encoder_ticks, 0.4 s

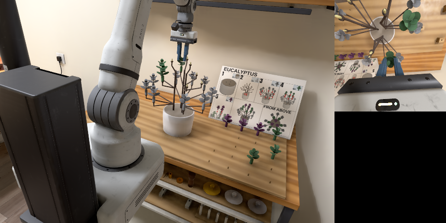R joints -3 22 93 0 65 3, 593 24 1196, 0 0 -100, 0 100 0, 19. Torso joints 613. Base. Camera -368 -353 1466, 80 36 -48, 44 -90 5
2018,2295,3107,2045,2792,2083,19,613,0,0,2048

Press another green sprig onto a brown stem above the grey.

2017,2296,3109,2046,2787,2082,0,612,0,0,2048
